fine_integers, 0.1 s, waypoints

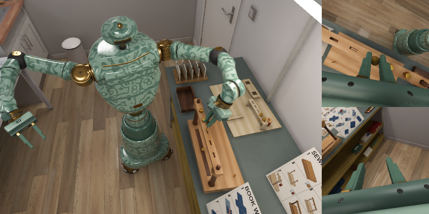R 364 -495 393, 77 36 -53, 42 -91 0, 46. L 554 233 338, -1 -42 -91, -100 3 0, 17. Base. Camera 995 -154 1173, -58 21 -79, 39 92 -4
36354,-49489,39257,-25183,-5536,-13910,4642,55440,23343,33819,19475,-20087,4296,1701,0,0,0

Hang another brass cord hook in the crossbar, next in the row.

36353,-49470,39260,-25192,-5606,-13866,4642,55447,23385,33259,19771,-19954,4347,918,-42,-8,7
